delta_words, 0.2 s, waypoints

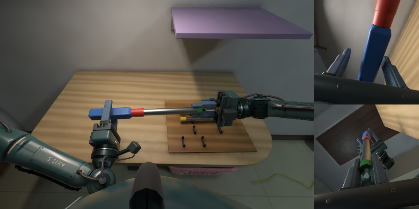R 124 348 313, -100 3 -3, 4 96 -29, 23. L -147 348 312, -6 -17 98, 1 98 17, 62. Base. Head -3 46. Camera 528, 0 72 70, 100 0 0

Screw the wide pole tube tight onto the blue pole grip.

R up 1 tipaway 0 close 23 L right 13 tipaway 0 B500500500 E502500
